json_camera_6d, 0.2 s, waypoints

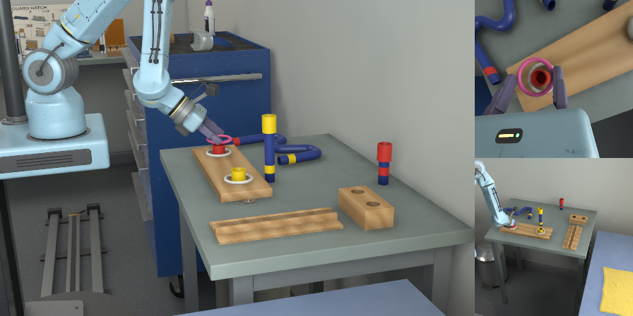R -50 -46 1446, 76 63 16, -5 30 -95, 62. Base. Camera 461, -3 -95 -30
{"arm": {"position": [-0.050, -0.046, 1.446], "rotation": [0.650, -0.714, -0.261, -0.049, 0.304, -0.951], "gripper": 0.062}, "base": [0.000, 0.000, 0.000]}

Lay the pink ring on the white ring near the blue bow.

{"arm": {"position": [-0.051, -0.022, 1.451], "rotation": [0.632, -0.733, -0.250, -0.050, 0.284, -0.958], "gripper": 0.058}, "base": [0.000, -0.001, 0.000]}
